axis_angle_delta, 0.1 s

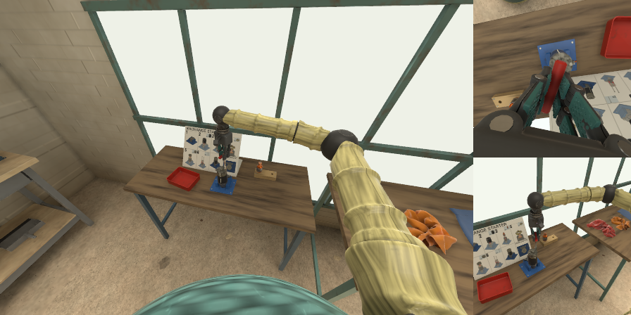R 810 -11 275, 0 0 -100, 72 69 0, 14. Camera 135 -9 822, 76 -8 -64, -10 -99 0

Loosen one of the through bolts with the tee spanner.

position: 0.0 -0.1 -0.1; rotation: 0.00 0.00 -1.00 25.4; gripper: 0.0
